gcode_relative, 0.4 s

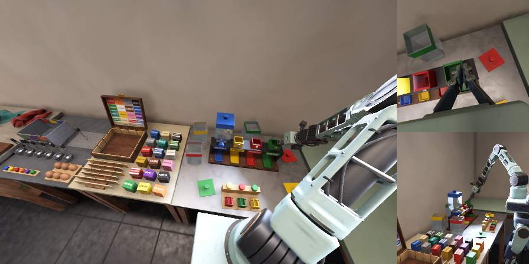R 567 -273 194, 52 1 -85, 1 -100 0, 3. Base. Camera -2 147 831, 67 10 -74, 15 -99 0

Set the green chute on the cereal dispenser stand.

G91 G1 X0.0 Y0.0 Z-8.4 A0.0 B0.0 C0.0 S0.0
